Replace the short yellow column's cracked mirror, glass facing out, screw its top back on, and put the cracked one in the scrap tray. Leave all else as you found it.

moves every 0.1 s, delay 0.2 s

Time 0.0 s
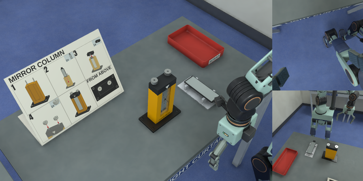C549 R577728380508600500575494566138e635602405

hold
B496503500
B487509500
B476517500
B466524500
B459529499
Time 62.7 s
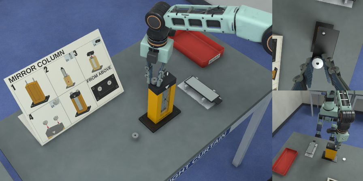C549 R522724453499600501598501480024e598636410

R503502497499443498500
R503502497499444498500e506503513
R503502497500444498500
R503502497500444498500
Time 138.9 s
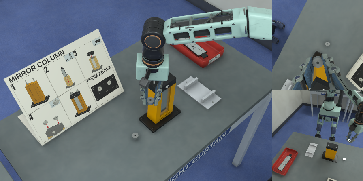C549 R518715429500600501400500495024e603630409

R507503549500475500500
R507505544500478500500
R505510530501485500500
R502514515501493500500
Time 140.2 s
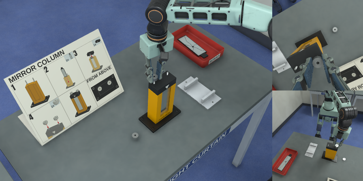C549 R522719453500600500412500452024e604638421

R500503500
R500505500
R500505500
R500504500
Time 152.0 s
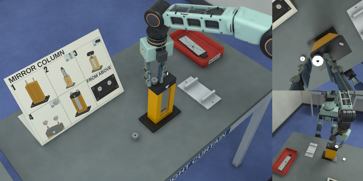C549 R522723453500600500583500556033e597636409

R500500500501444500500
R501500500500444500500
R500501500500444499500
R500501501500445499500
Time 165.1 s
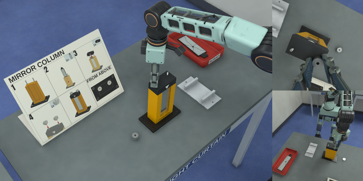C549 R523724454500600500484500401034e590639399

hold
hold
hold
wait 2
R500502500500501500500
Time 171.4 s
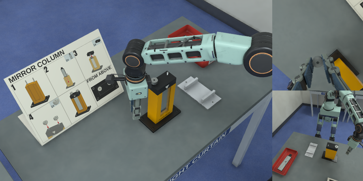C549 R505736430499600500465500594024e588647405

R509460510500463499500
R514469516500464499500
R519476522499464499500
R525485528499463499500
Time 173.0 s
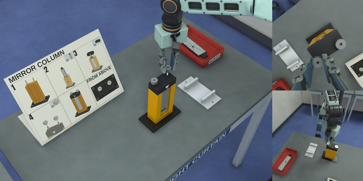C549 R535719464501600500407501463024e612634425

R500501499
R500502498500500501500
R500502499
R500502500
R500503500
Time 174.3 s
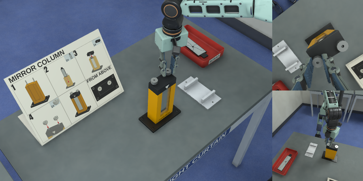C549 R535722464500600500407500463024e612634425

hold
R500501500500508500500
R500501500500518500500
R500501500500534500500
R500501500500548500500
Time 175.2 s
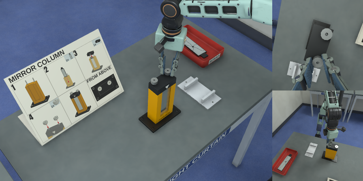C549 R535723464500600499413501549024e609633421

R500501499500555500500
R501500499500555500500
R501500499500556500500
R501500499500555500500
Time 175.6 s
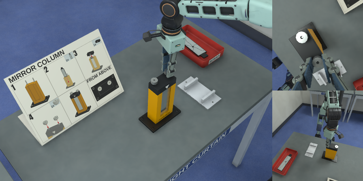C549 R534723464500600499478501598024e606632417

R501500498500555500500
R500500498500556500500
R500500498500556500500
R500500497500555500500
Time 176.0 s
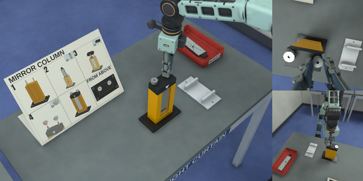C549 R535723465500600499566501575024e604632414

R500500497499555500500
R500500497499556500500
R499500497499555500500
R499500496499556500500
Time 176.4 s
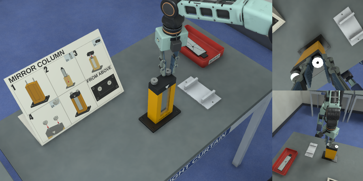C549 R535723465500600499599500512024e601632410

R499500496499555500500
R499500496499555500500
R498500496499556500500
R498500496499555500500
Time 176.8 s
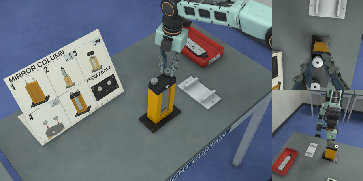C549 R535723465500600500575500434024e598633406

R498500496499556500500
R498500497499553500500
R498500497499540500500
R497500497499523500510
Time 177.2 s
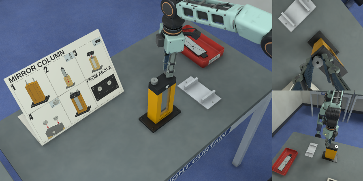C549 R535723465500600500503500400024e595634402

R497500497499504500509
R498500497500486500500
R501500500500467501500
R501500501500452501500
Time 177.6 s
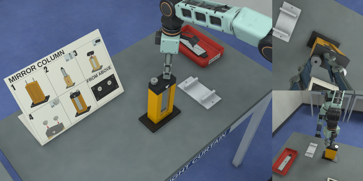C549 R535723464500600500499500400033e595634402

R500500501500445500500
R499500500500444500500
R500500500500445500500
R501500500500444500500
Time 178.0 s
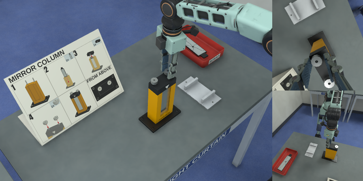C549 R535723464500600499564500423033e598633405

R500500500500444500500
R500500500500444500500
R500500501500445500500
R501500501500444500500
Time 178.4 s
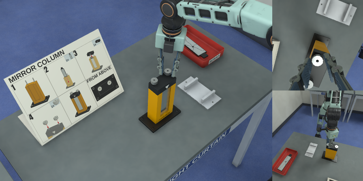C549 R535723464500600499600500496033e601632409

R500500500500445500500
R500500500500445500500
R500500500500444500500
R501500500500444500500
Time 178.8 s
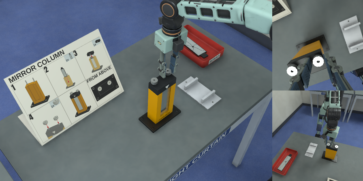C549 R535723464500600499562500578033e604632413

R500500500500444500500
R500500501500444500500
R500500501500445500500
R500500500500444500500
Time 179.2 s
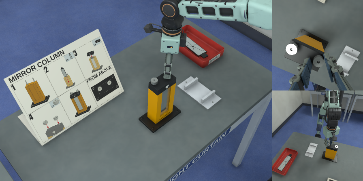C549 R535723464500600499483501599033e606632417

R500500500500444500500
R501501500500445500500
R501501500500444500500
R500500500500447500500
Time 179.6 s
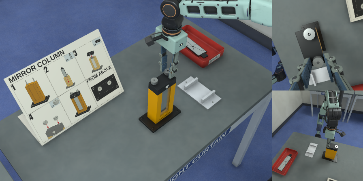C549 R535723464500600499422500562033e609633421

R500500500500460500500
R500500501500476500467
R500500500500496500500
R500500500500514500500
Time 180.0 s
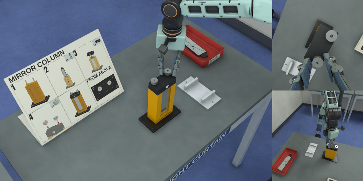C549 R535723464500600499400500507033e611634424

R500500499500533500500
R500500499500548500500
R500500499500555500500
R500500499500557500500
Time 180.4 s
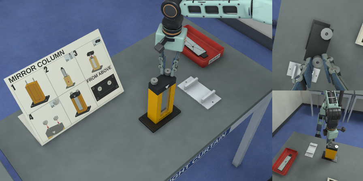C549 R535723464500600499412500548024e610633422

R500500499500556500500
R500500499500556500500
R500500499500556500500
R500500498500556500500
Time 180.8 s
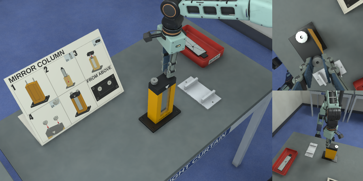C549 R535723464500600499477501597024e607632418

R500500498500556500500
R500499498500555500500
R500499498499556500500
R500499498499556500500
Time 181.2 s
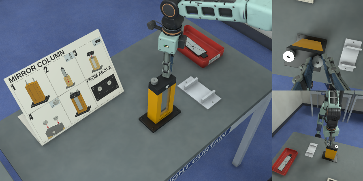C549 R535723464500600499565501576024e604632414

R499499498499556500500
R499499497499556500500
R499499497500555500500
R499499497500555500500
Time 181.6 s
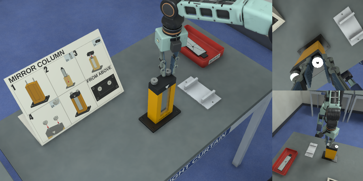C549 R535723465500600499599500512024e601632410

R499499497499555500500
R499499497499556500500
R499499497499556500500
R498499497500556500500
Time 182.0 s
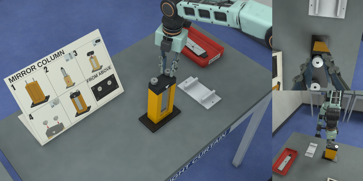C549 R535723465500600499568500427024e599633406

R498499497500555500500
R498499497499553500500
R498499497499541500500
R498499497500525500500
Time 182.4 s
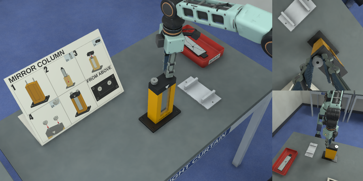C549 R535723465500600500503500400024e596634403

R498499497500512500500
hold
hold
R500500500500500500500
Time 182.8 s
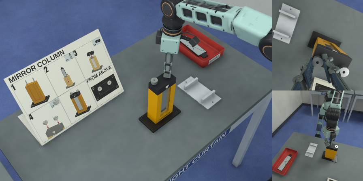C549 R535723465500600500479500402024e595634402

hold
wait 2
R499500498500491500510
R498499497500480500509
R499499498500465500500
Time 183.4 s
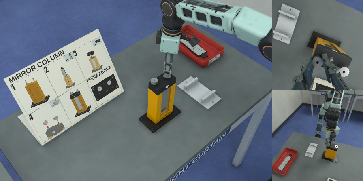C549 R535723464500600500483500401027e595634402

R500500500500452500500
R500500501500445500500
R500500501500444500500
R500500500500445500500
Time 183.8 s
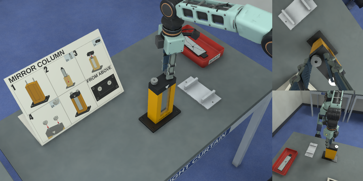C549 R535723464500600499547500412033e597633405

R500500500500444500500
R501500500500444500500
R501500501500444500500
R500500500500445500500
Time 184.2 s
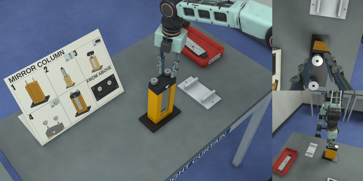C549 R535723464500600499597500476033e600632408

R500500500500444500500
R500500500499445500500
R500500500499445500500
R500500501500445500500
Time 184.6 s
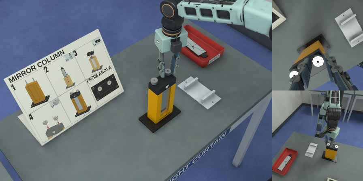C549 R535723464500600499583500556033e603632413

R500500500500445500500
R500500500500445500500
R500500500500444500500
R501500500500444500500
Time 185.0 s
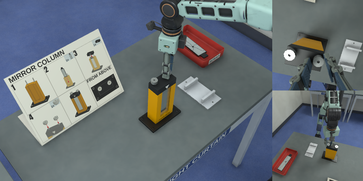C549 R535723464500600499515501599033e606632416

R501500500500444500500
R500501500500444500500
R500501500500444500500
R500501500500445500500
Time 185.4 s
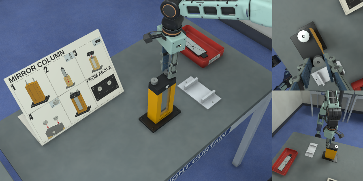C549 R535723464500600500436500577033e609633420

R500500500500447500500
R500500500500459500500
R500500501500476500467
R500500500500496500500
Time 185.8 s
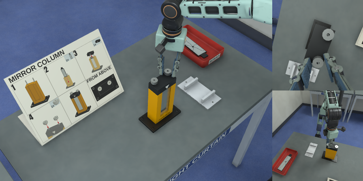C549 R535723464500600500400500509033e611634424

R500500500500514500500
R500500500500533500500
R500500500500548500500
R500500500500555500500
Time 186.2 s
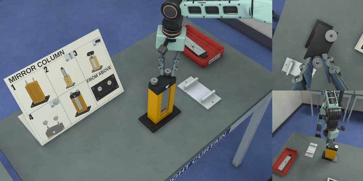C549 R535723464500600500405500530025e610634423

R500500499500556500500
R500499499500556500500
R500499499500556500500
R500499499500556500500
